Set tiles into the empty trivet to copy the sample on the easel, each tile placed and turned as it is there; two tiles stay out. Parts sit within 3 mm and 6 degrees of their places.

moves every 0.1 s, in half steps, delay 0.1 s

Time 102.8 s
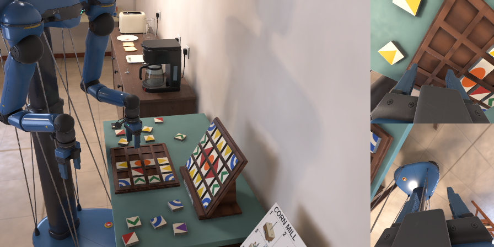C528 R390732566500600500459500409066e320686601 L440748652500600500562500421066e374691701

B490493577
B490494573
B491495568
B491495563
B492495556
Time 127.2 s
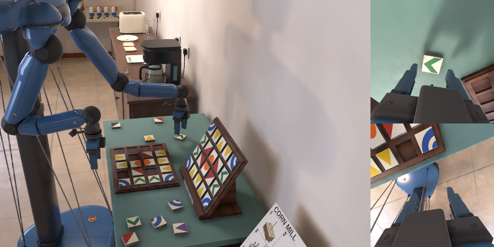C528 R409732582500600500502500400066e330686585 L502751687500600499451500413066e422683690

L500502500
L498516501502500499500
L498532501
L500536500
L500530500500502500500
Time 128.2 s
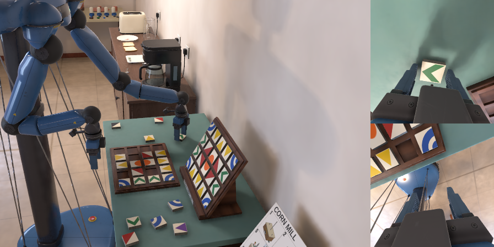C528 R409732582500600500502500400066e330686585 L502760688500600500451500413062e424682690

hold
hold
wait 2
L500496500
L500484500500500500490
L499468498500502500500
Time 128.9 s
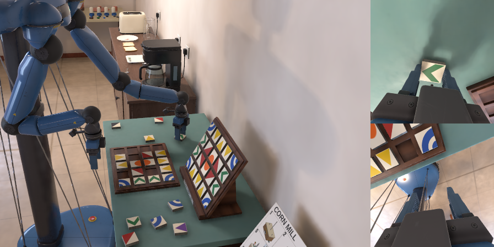C528 R409732582500600500502500400066e330686585 L502760688500600500451500413049e424682690

L491460493500512500500
L482460486500526500500
L470468477500544500500
L463474471500558500500
L457482467500566500500
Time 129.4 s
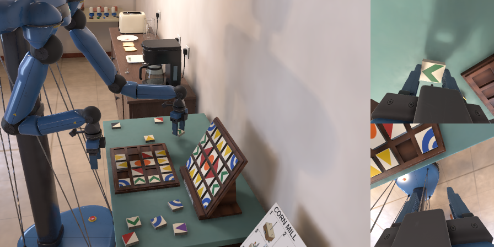C528 R409732582500600500502500400066e330686585 L495749683501600500426501433049e415687688

L454490464500572500500
L452496465501572502500
L454498464501572502500
L454498464498572501500
L451500463498572501500
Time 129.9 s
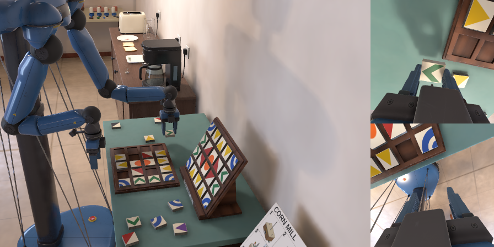C528 R409732582500600500502500400066e330686585 L483748673501600500400501495049e403692686

L451500463500572500500
L454500464500572500500
L454500464500574500500
L453502462498574501500
L452506465498572501500
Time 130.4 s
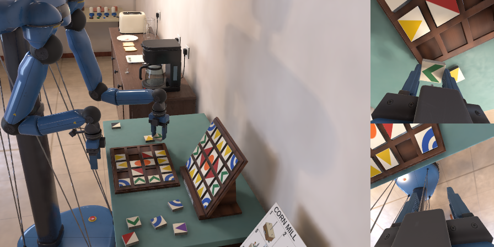C528 R409732582500600500502500400066e330686585 L471748664501600500417501556049e393695685

L454508464500570500500
L456508465500568500500
L458508469500564500500
L467508476498550501500
L476506483499534503500
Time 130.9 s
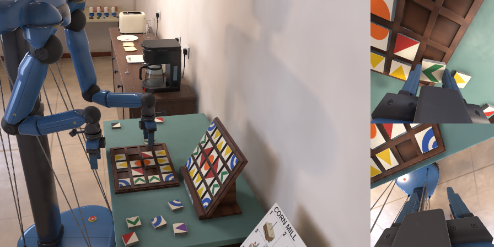C528 R409732582500600500502500400066e330686585 L458751654500600500470501595049e384697686

L490502491500518500500
hold
hold
hold
L500508500501498502500
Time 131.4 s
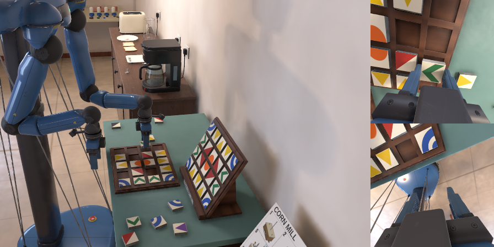C528 R409732582500600500502500400066e330686585 L457751653500600500478500598049e384697686

L501518502
L501522502
L500518500
L500514500
L500510500
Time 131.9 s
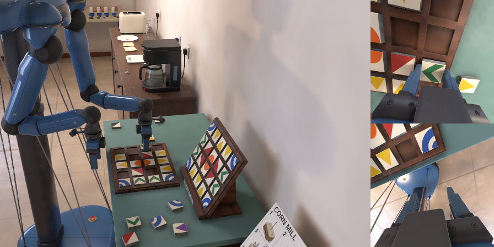C528 R409732582500600500502500400066e330686585 L457756653499600500477500597049e384697686

L500506500
L500506500500500500510
L500502500500500500506
L500500500
hold
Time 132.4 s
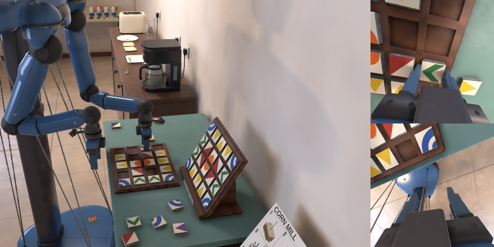C528 R410733582500600500502500400066e330686585 L457757653500600500477500597058e384697686

L500496500
L500484500
L501472502
L501468514500492500500
L504470533500482500511
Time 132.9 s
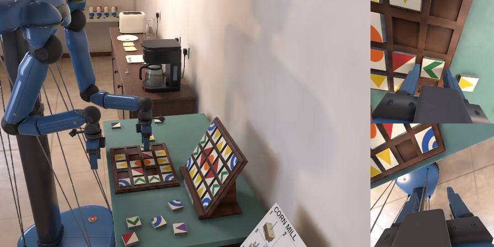C528 R409733582500600500502500400066e330686585 L457751655500600500473500596055e384697686

L508476555500472500500
L512482575501462502500
L515488589501454502500
L517494594500450500500
L518498596502448499500
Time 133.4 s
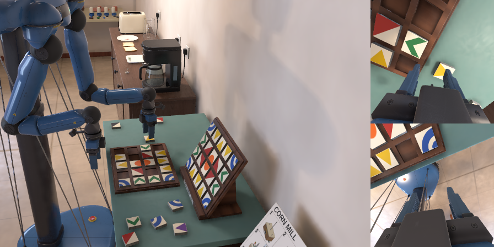C528 R409732582500600500502500400066e330686585 L461748675499600499441501581055e382697689

L516500597502448499500
L516500597502448499500
L516500597502448499500
L516500597502450499500
L516500597503450501500
